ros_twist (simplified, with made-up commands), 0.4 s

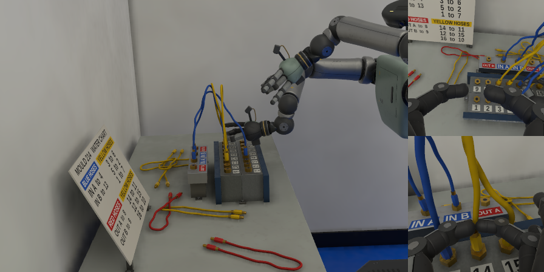R 750 1 160, 97 -14 -20, -15 -99 0, 0, tips 0 -10 130, 23 77 145, 0 7 133, -23 77 145. L 623 240 383, 82 0 -58, 1 -100 0, 17, tips 0 18 129, 23 -102 129, 0 -16 130, -23 -103 129. Base. Camera 772 1802 726, 3 -95 -30, -100 -1 -5

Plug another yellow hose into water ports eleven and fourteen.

right_twist: {linear: {x: -0.002, y: 0.001, z: -0.035}, angular: {x: 0.00, y: 0.00, z: 0.00}}
right_gripper: {position: 0.000}
right_thumb: {thumb_x: 0.000, thumb_y: 0.000, thumb_z: 0.000}
right_index: {index_x: 0.000, index_y: 0.000, index_z: 0.000}
right_middle: {middle_x: 0.000, middle_y: 0.000, middle_z: 0.000}
right_ring: {ring_x: 0.000, ring_y: 0.000, ring_z: 0.000}
left_twist: {linear: {x: -0.001, y: 0.001, z: 0.000}, angular: {x: 0.00, y: 0.00, z: 0.00}}
left_gripper: {position: 0.017}
left_thumb: {thumb_x: 0.000, thumb_y: 0.000, thumb_z: 0.000}
left_index: {index_x: 0.000, index_y: 0.000, index_z: 0.000}
left_middle: {middle_x: 0.000, middle_y: 0.000, middle_z: 0.000}
left_ring: {ring_x: 0.000, ring_y: 0.000, ring_z: 0.000}
cmd_vel: {linear: {x: 0.000, y: 0.000}, angular: {z: 0.000}}
